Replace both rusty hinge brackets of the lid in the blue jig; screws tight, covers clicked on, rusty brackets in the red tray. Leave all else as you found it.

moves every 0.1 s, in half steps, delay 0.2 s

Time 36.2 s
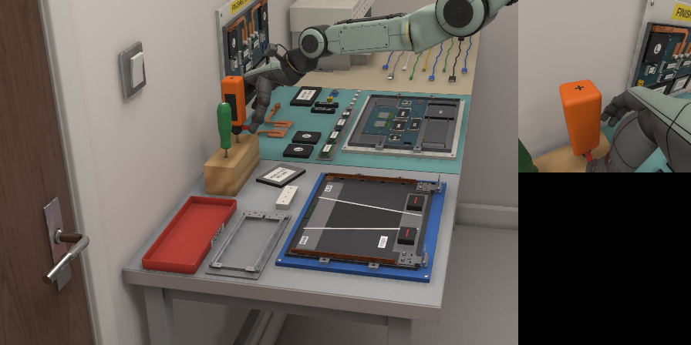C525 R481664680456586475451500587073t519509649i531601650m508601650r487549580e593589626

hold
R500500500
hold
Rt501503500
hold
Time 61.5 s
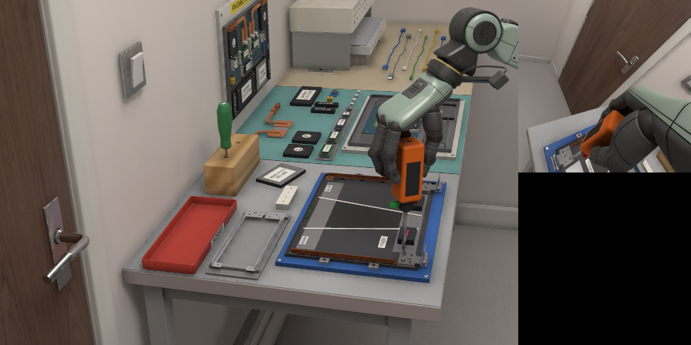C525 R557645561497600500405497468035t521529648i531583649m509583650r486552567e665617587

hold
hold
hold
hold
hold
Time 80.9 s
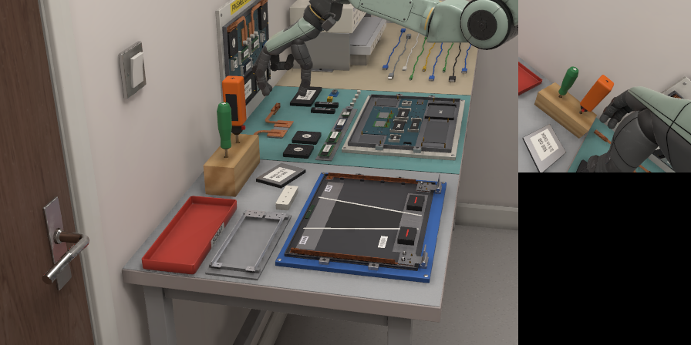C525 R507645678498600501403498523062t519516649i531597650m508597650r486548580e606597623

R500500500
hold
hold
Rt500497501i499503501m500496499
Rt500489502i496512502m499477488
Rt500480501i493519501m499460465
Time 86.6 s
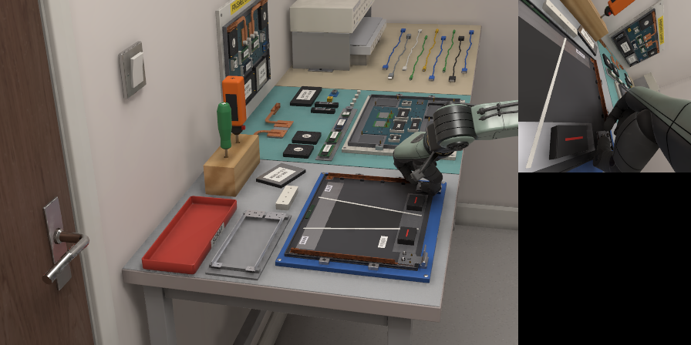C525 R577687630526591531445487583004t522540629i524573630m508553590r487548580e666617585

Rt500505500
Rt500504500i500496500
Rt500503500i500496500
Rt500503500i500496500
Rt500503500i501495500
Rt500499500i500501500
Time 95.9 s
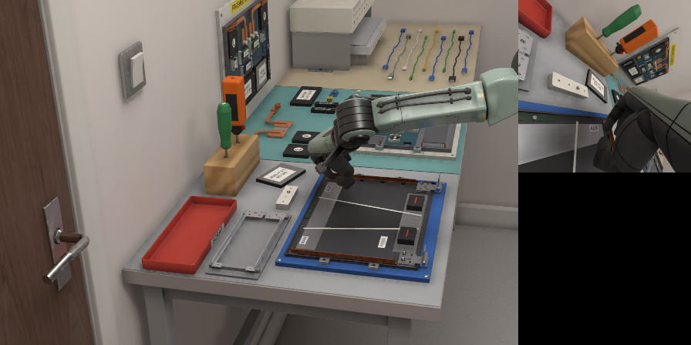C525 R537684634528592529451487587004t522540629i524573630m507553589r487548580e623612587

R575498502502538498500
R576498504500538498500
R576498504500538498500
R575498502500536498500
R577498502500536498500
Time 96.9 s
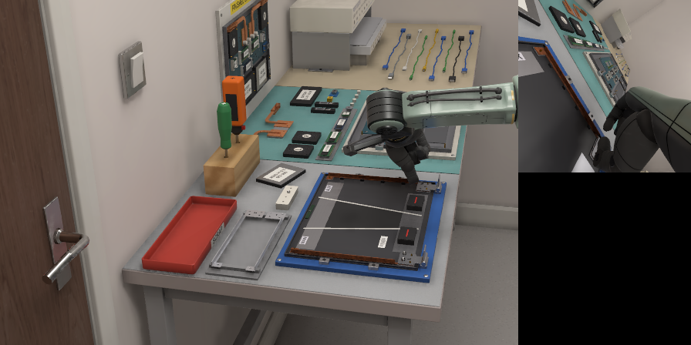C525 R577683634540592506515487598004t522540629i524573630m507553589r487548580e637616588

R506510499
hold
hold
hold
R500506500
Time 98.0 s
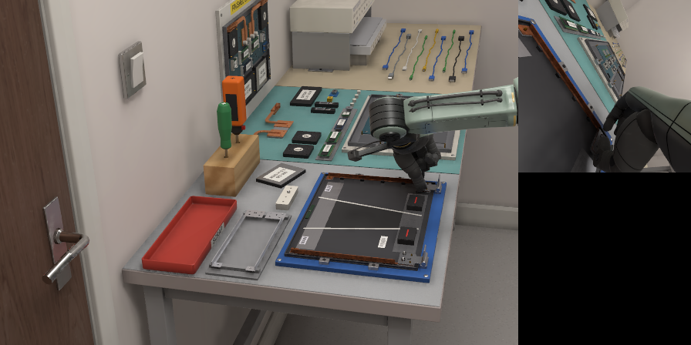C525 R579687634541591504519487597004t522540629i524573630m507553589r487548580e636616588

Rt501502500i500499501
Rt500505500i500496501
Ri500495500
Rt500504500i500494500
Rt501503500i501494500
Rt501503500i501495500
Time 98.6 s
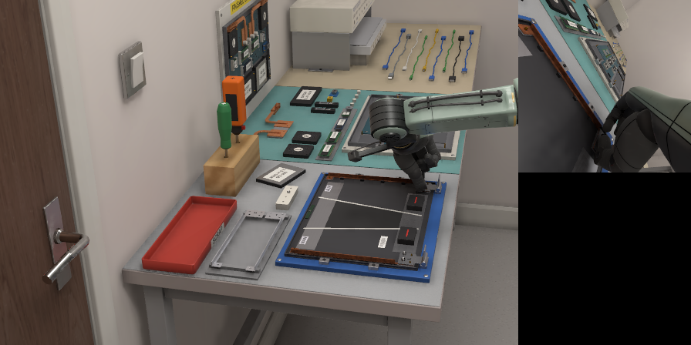C525 R579687634541591504519487597000t522544629i524569631m507553589r487548580e636616588

Rt500499499i500499499
Rt500501498i500498498m500500498r500500499
R500500500m501500496r500500496
R500496500
R500492500m500500496r500500496
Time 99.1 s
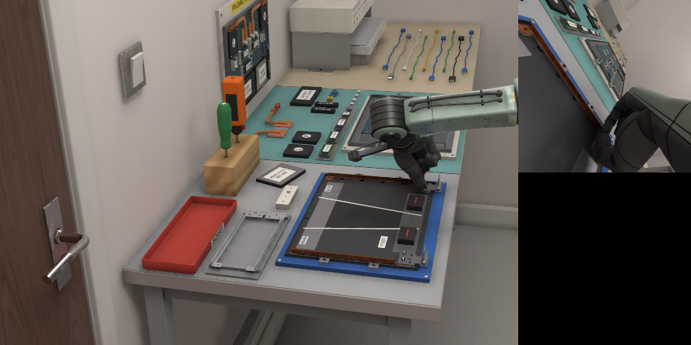C525 R579687634541591504519487597000t522545628i525565630m508553588r487548579e636616588

R500490500m500500497r500501497
R500488500500498500500m500500497
R493486497500492500500
R485486492500484500500
R474490490500476500500
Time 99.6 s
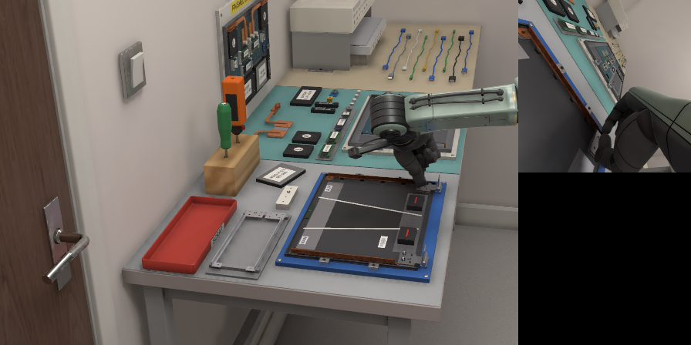C525 R579685634541591505517487598000t522545628i525565630m508553583r487549574e638616588

R466496487500468500500
R463500486500466500500
R465502485500466500500
R465500485500464500500
R465500485500464502500
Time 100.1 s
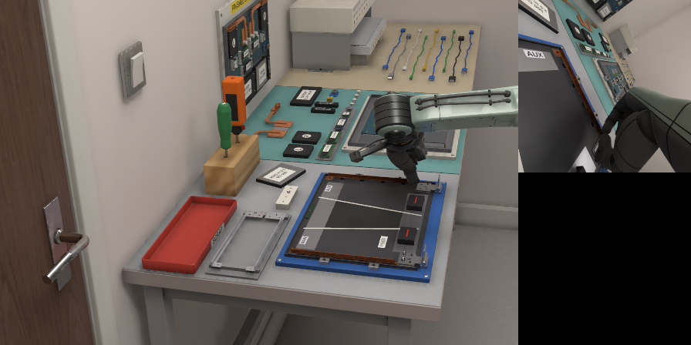C525 R571683631539591515491487599000t522545628i525565630m508553582r487549573e640617586

R465500485500464502500
R467500485500466502500
R468500487498466500500
R466500487498464500500
R465498485500464502500
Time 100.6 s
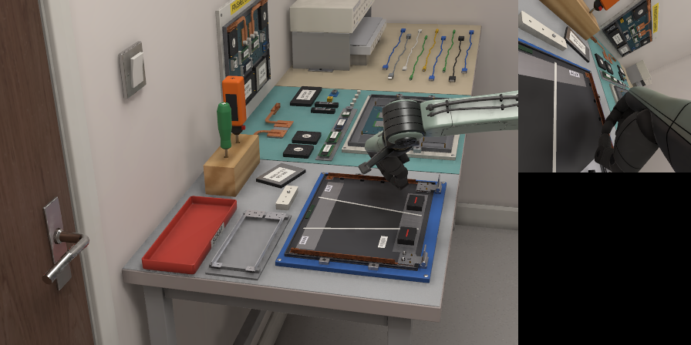C525 R561683628531591527459487590000t522545628i525565630m508553582r487549573e644617585

R467500485500466502500
R468500487500466502500t500502499i500498499m500500499r500500499
R466500487500466502500t500503499i500497499
R466500487498466502500m500500498r500501498
R470500489498468500500
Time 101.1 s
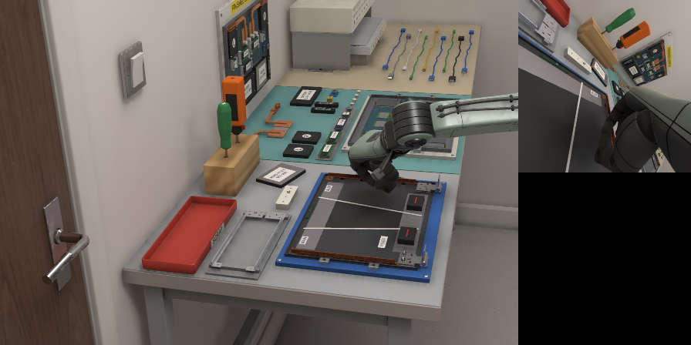C525 R551683624521591536431487572000t522545628i525565630m508553582r487549573e648617585

R479500493500474500500
R485500494500482502500
R491500497t501502499
Ri501498499m500500501
R500500500i500498499r500499501
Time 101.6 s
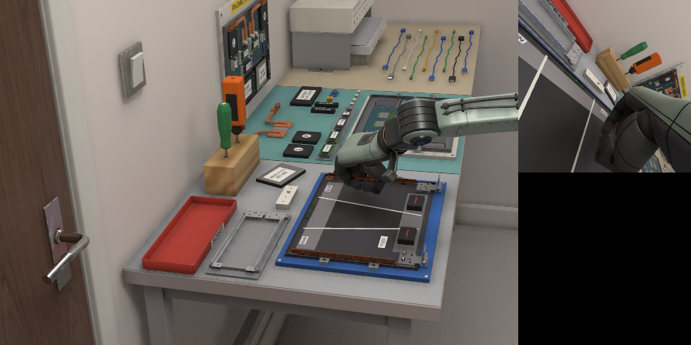C525 R544683622511591540417487554000t522545628i525565631m508553580r487550571e650618585

Rt500502499
R498500500
R490500502
R478500503
R462500506
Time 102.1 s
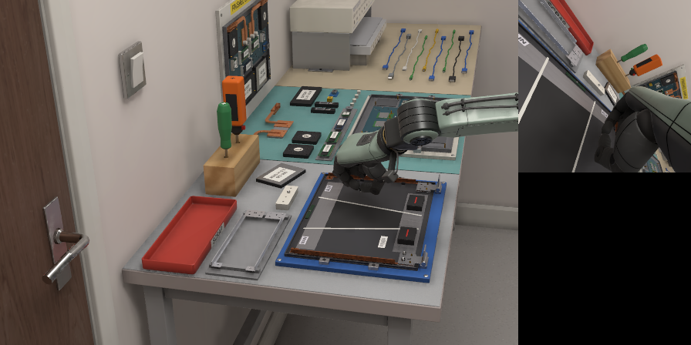C525 R544683622511591540417487554000t522545628i525565631m508553581r487549572e649618585

R444500507
R429500509
R419500511
R415500513
R415500513498498500500
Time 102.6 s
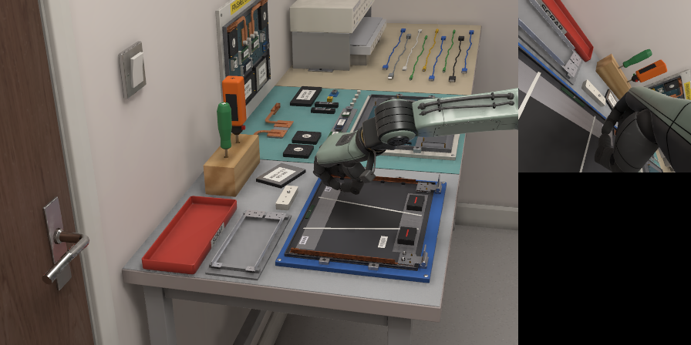C525 R529683624511591540417487554000t522545628i525565631m508553581r487549572e632615586

R421500511
R433500509t500503499
R448502506i500497499
R466504503m500500499r500501499
R484508503i501497498
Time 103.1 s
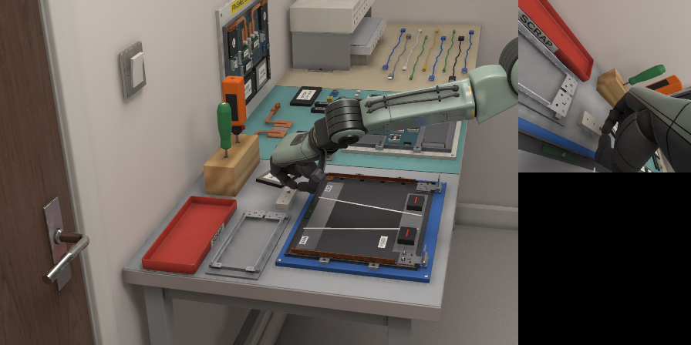C525 R508684627512591539416488553000t522545629i525565631m508553581r487549572e610607588

R496510501
Rm500500501
R500502500i500498499r500499501
hold
R500500500
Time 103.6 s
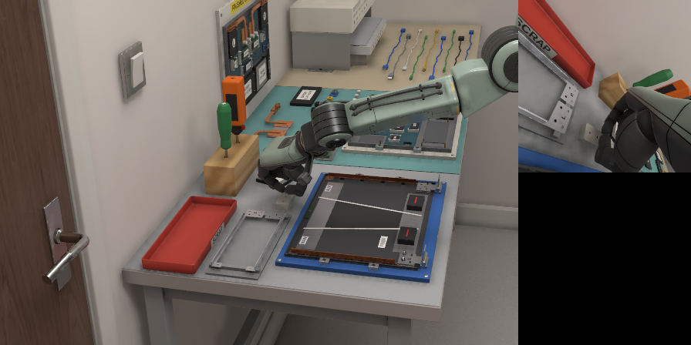C525 R505685628511591539416487553000t522545629i525565631m508553581r487550571e607606588

R500500500
R500502500
R500504500
R500504500
hold
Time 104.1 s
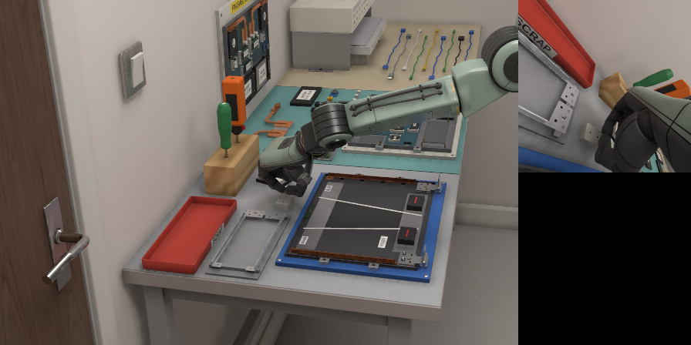C525 R505686628511591539416487553000t522545629i525565631m508553581r487549572e607605588

hold
hold
R500502500
R500504500
R500506498
R500506498
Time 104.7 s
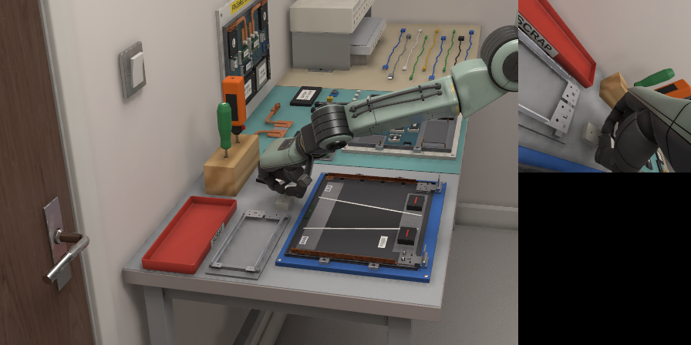C525 R505687628511591539416487553000t522545629i525565631m508553581r487549572e606605588

hold
Rt501502499m500500501r500500501
hold
hold
R502502500
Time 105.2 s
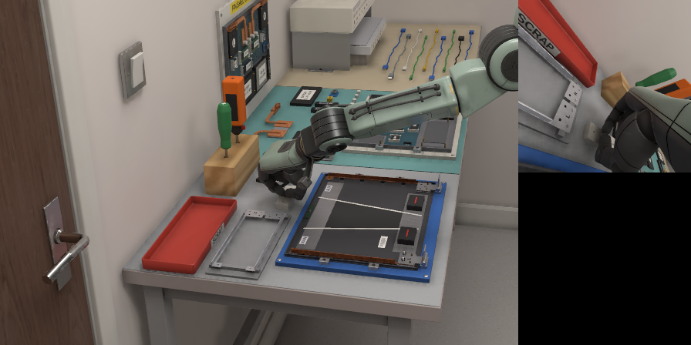C525 R505688628511591539416487553000t522546629i525565631m508553582r487549573e606605588

R502504500
Rt500501500i500499500
Rt500499500i500501500
R500502500
Rt500498500i500501500
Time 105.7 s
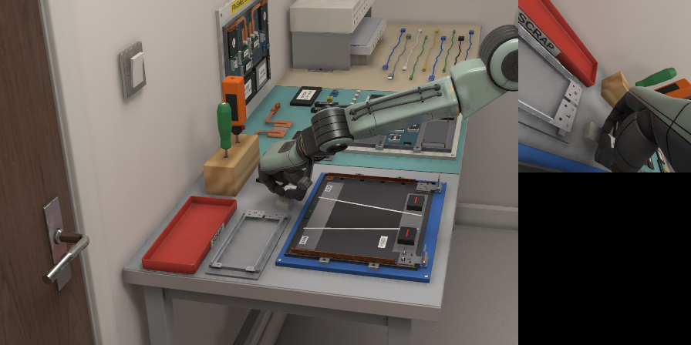C525 R505688628511591539416487553000t522545629i525565631m508553582r487549573e606605588

Rt500498500i500502500
Rt500496500i499505500m500500502r500499502
Rt500495500i499507500m500500503r500499504
Rt500497500i499505500m500499504r500499505
Rm499499504r500500504
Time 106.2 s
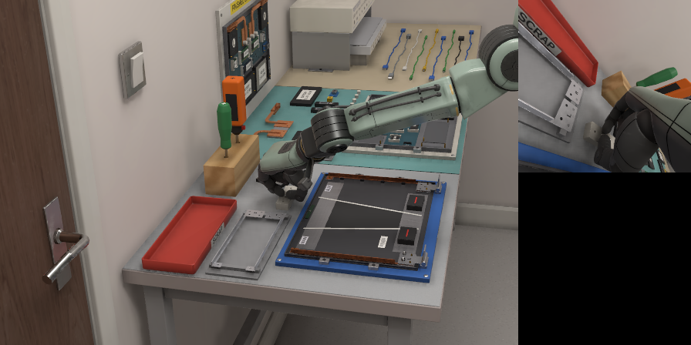C525 R505688628511591539416487553000t522542629i524569631m508553583r487549574e606605588

Rm499500503
Rm500500503
Rm500501502r500500501
hold
hold
R500490500
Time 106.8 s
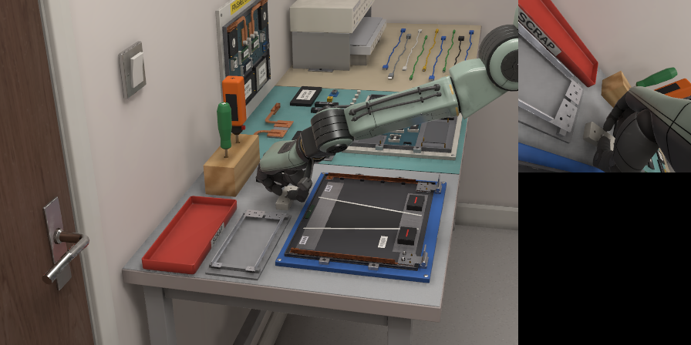C525 R505688628511591539416487553004t522540629i524573631m508552589r487548580e606605588

R500478500
R500464500
R502456502
R500462500
R500476500
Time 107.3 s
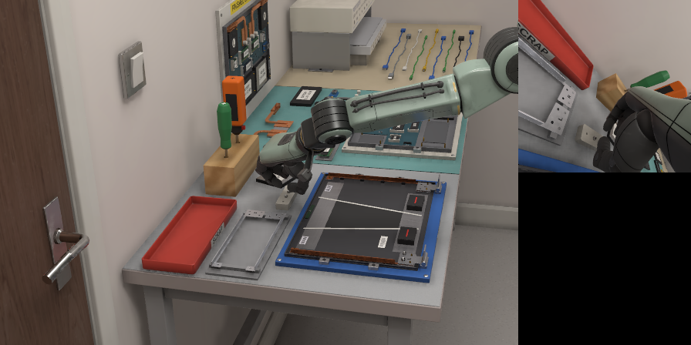C525 R505681628511591539416487553004t522540629i524573631m508553589r487548580e609607588

R500488500
hold
hold
hold
Rt500496505i499505507m500500505
Rt500482516i500521517m499505525
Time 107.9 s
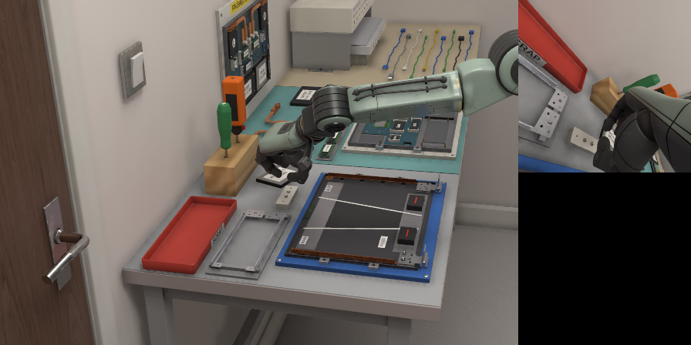C525 R505678628511591539416487553004t522540629i524573631m508553589r487548580e610607588

Rt501467520i502539519m498531550
Rt498455513i503544510m499559553
Rt499465504i506526502m501561533
Rt497480498i506513498m503545510
Rm502522500
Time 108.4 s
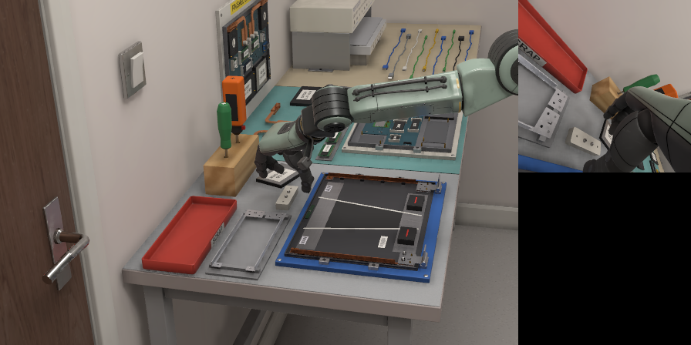C525 R505678628511591539416487553100t521494649i526622650m506604650r487548580e610607588

hold
Rm500503500
Rt500499500
Rt500507501i500498500m500497500
R504500501t500510501i500495500m500494500
R511498502498500500500t500513501i500492500m500491500
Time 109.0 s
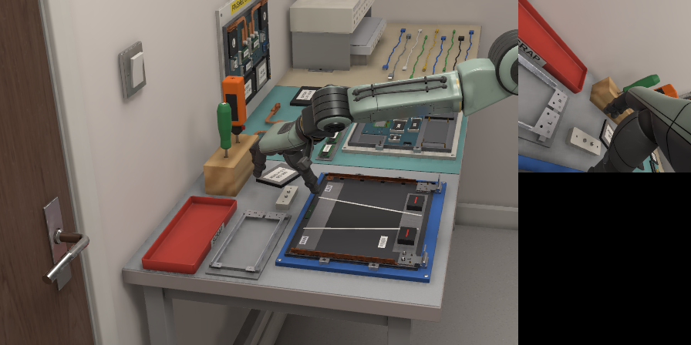C525 R505678628511591539416487553115t519487647i530624650m508626650r487548580e610607588

R519498503494498503500t500511500i501494499m500490500
R525498504492498503500t500511500m500489500
R533498507490498504500t500511500i500495499m500489500
R540496508488496504500t500511500i500493499m500489500
R550498510487496506500t500511500i500490500m500489500
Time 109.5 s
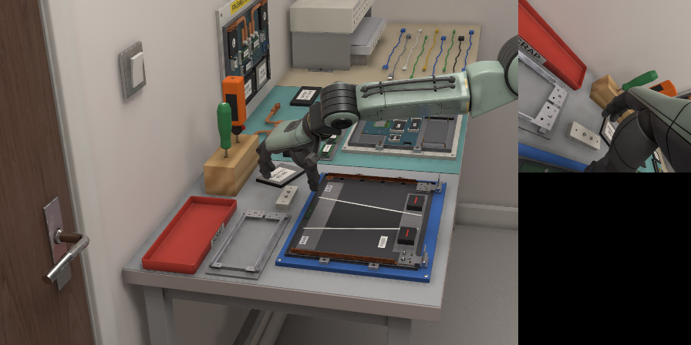C525 R509677628509593535416488553087t519506649i531612650m508612650r487548580e618611589

R556498511485496506500t500510500i500490500m500489500
R563496512483494507500t500509500i500489500m500489500
R565496512481494509500t500508500i500489500m500489500
R567496512481494509500t500508500i500489500m500489500
R567496512483494507500t500508500i500489500m500489500
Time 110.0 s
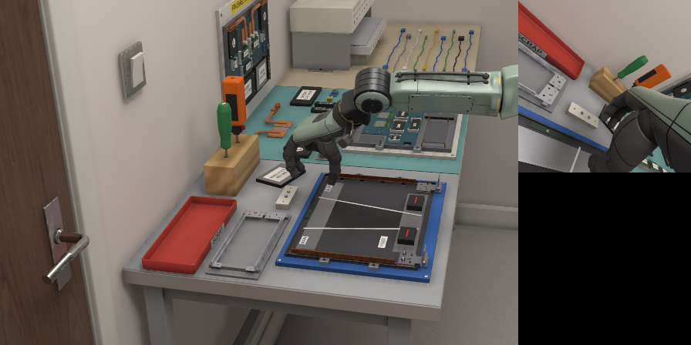C525 R524676631501598522414490550055t519521649i531597650m508594650r487548580e638616589

R565498514481494507500t500509500i500489500m500489500
R567498514481494507500t500509500i500489500m500489500
R567496514481494507500t500510500i500489500m500493500
R567496512481494507500t500504500i500494500m500495500
R567498512481494507500t500503500i500494500m500496500
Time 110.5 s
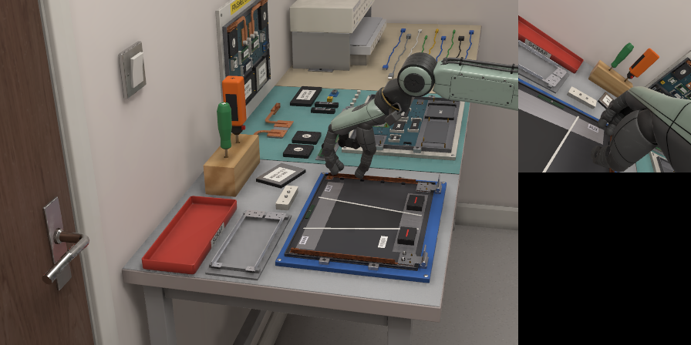C525 R542675633493600504412492546025t519534649i531579650m508577650r487548580e655618585

R567500512481494507500t500501499i500498499m500499499
R565498512481494507500t500505499i500496499m500498499r500500497
R565498514481494507500t500502500i500499500m500499500r500500501
R565498514481494507500t500502500i500498500m500498500r500500499
R567498512481494507500t500502500i500498500m500498500r500501497
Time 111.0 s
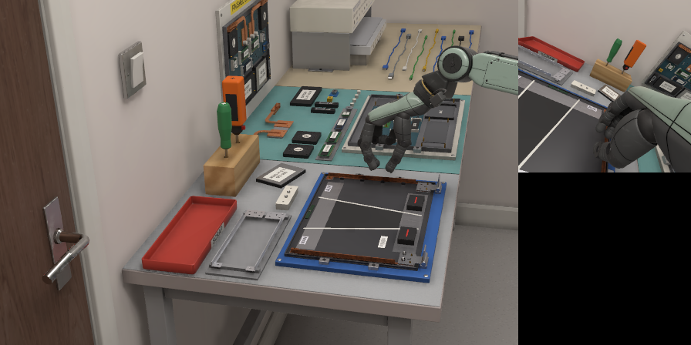C525 R560674636485598485410493542013t520540648i531572649m508573649r487548578e662617578

R565498512483494507500t500501500i499500500m500500501r500500501
R563498512483494507500t500499500i500501500r500500502
R560500511483494505500i500502500m500501500
R554500510483494505500
R546500509485494504500
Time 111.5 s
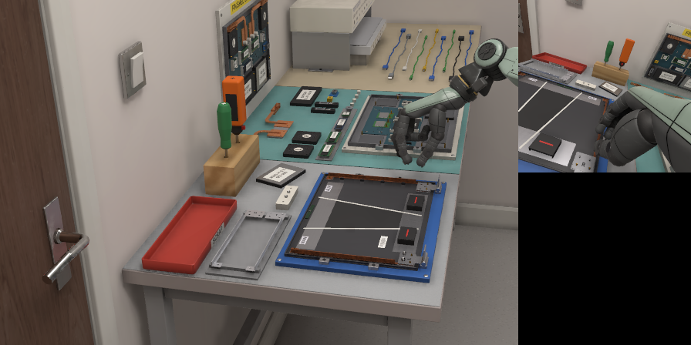C525 R578673638479592468408492538012t520541648i530571650m508572650r487549580e661617575

R538502510488496502500
R529508505492498499500
R519512503494498501500
R508514501
R502510502
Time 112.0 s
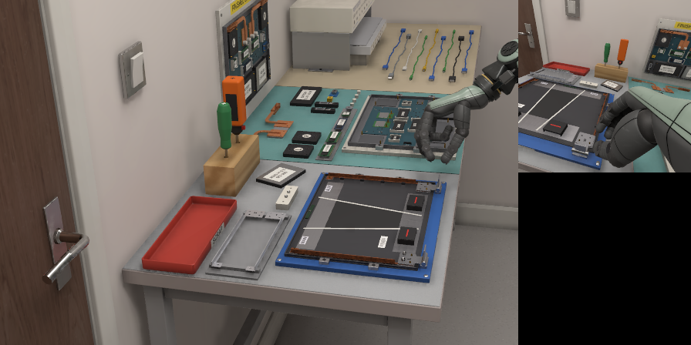C525 R588674640476587457407492536013t520540648i531572650m508572650r487549580e658617577

hold
R500502500500500498500
hold
hold
R497502494
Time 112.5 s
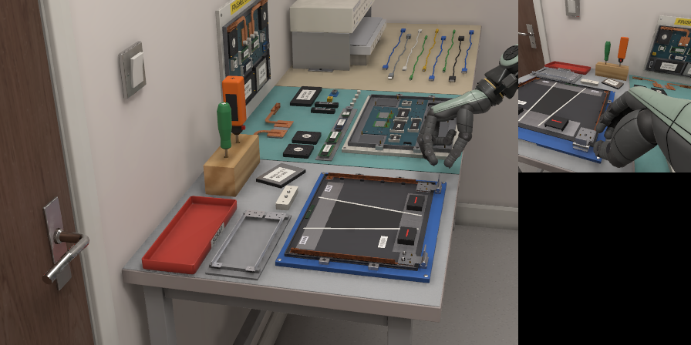C525 R589676640477587456407493536013t520540648i531572650m508572650r487549580e658617577

R496506486
R494508477
R493510471
R491512469
R491512471
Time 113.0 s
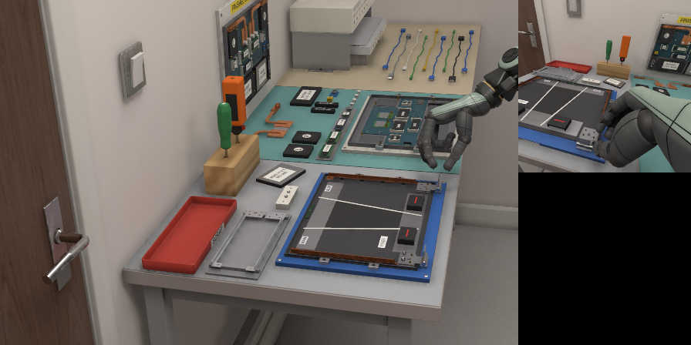C525 R588677636477587456407493536013t520540648i531572650m508572650r487549580e659617574

R494514477
R496514485
R497512494
R500510498
R500506500
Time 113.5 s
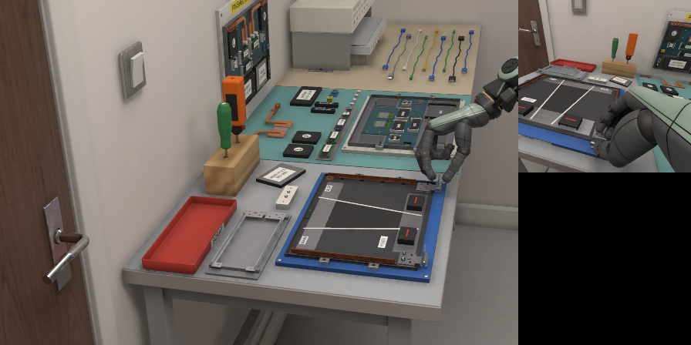C525 R586681630477587456407493536013t520540648i531572650m508572650r487549580e661617571

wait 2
Rt500501500i500499500m500499500
Rt500504500i500496500m500496500
hold
Rt500504500i500496500m500495500
Rt500504500i500496500m500495500
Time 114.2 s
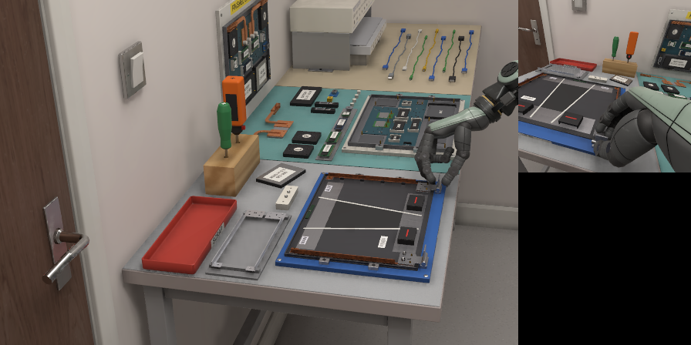C525 R586682630477587456407493536009t520542648i531570650m508570650r487549580e661617571

Ri500496500m500495500
Rt500504500i500495500m500495500
Rt500501500i499500500m500499500
Rt500504498i499499499m500499498r500500499
Rt500508497i499498499m500497498r500500496
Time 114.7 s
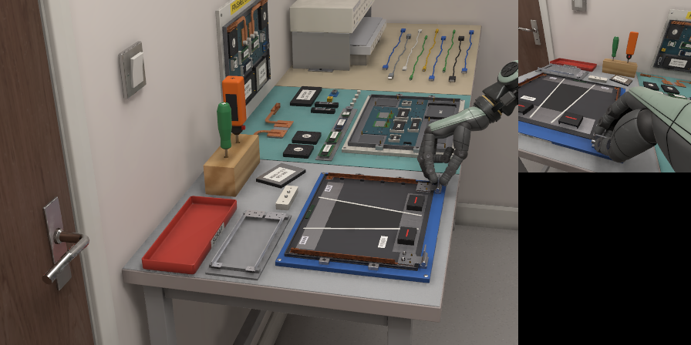C525 R586682630477587456407493536000t520545649i531564650m508564650r487549580e661617571

Rt501510497i500497499m499496498
Ri500497499r500500496
Ri500496499m499495498r500500497
R500496500r500500497
R500490500r500500497
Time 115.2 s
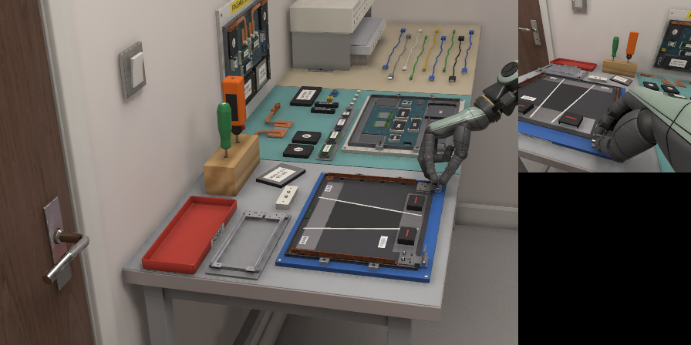C525 R586682630477587456407493536000t520547648i530564650m508565650r487549575e661617571

R500484500i499496498r500501497
R496480499
R481484493r500501497
R462490488
R443496483r500501497
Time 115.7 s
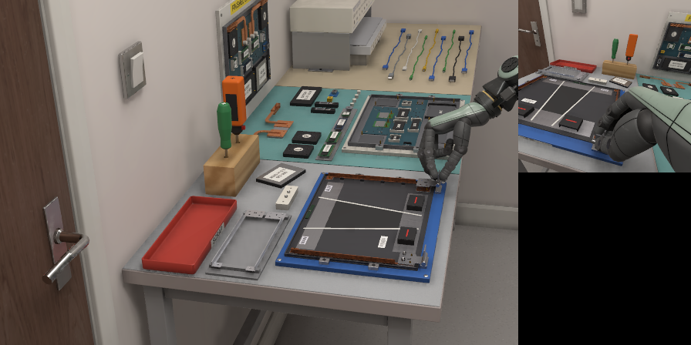C525 R585678630477587456407493536000t520547648i531564649m508564650r487550571e662617571

R430498479
R423498476
R426500477
R438502481
R451506485
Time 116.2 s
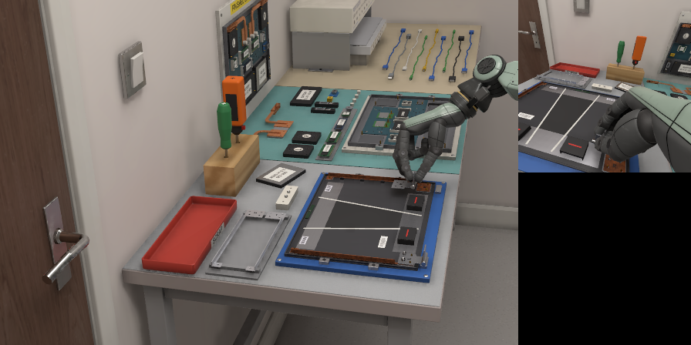C525 R568677624478587456407494535000t520547648i531564649m508564650r487551568e662617577

R472512492
R489516498
R498510498
hold
hold
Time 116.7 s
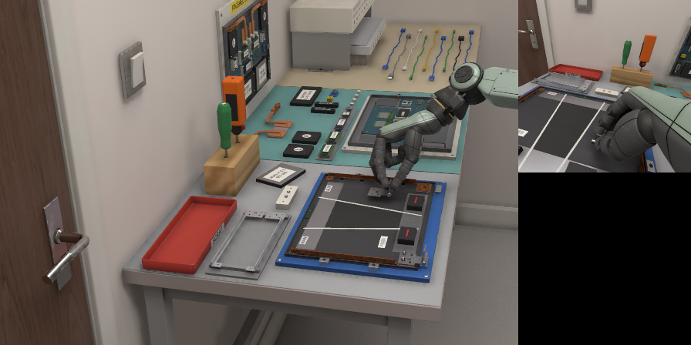C525 R559680622477587456407494536000t520547648i531564649m508564650r487551568e661617580

hold
R500506502500498500500
R500510502498498500500
R500510502
R500510502498500500500t501507498i499497499m500497498r500501500
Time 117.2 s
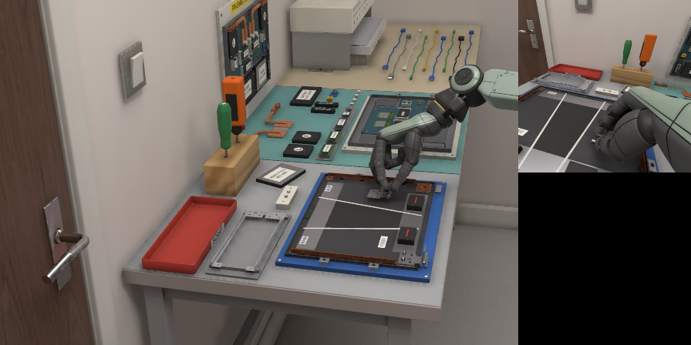C525 R559681622477587456407493535000t520547648i531564649m508564650r487551568e660618580

Rt500502499i500499499m500499499
Rt500499500i500501500m500501500r500499500
Rr500499500
Rt500499500i500501500m500501500
Rt500499500i500501500m500501500
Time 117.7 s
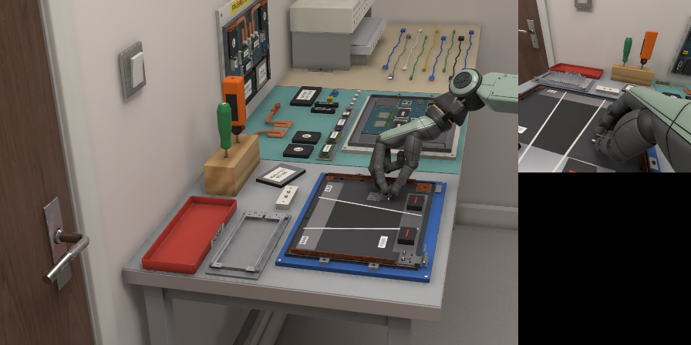C525 R559683622477586455407493535001t520545648i531565649m508565650r487551568e659618581

Rt500497500i500503500m500503500
Rt500495500i500505500m500506500r500499503
Rt500496500i500505500r500499506
Rm500504500r500499506
Ri500502501r500499507
